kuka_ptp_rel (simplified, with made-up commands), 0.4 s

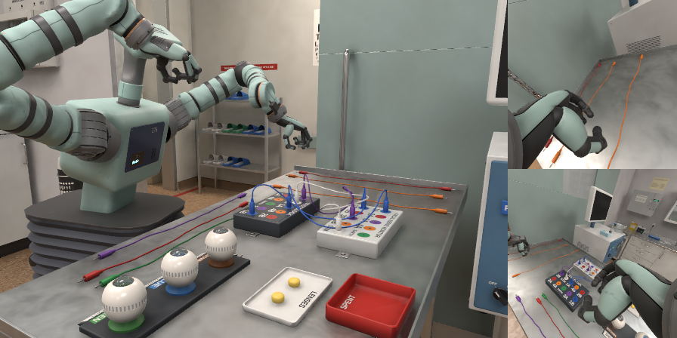R joints 112 113 -47 124 -83 88 -145, 380 -240 1191, 0 50 -87, 100 -1 0, 10, tips 14 23 90, 15 56 91, 5 36 63. L joints 129 67 -102 117 99 -89 149, 561 160 991, 17 -22 -96, -78 -62 1, 11, tips 15 -23 91, 15 -56 92, 5 -37 62. Torso joints 156. Base. Camera 767 -1026 1194, -28 94 -21, 96 28 0

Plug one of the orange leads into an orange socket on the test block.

R: GRIP(10.1)
L: PTP_REL {A1 4.70, A2 -1.24, A3 -6.45, A4 -4.80, A5 15.15, A6 -12.89, A7 0.58}
L: GRIP(10.9)
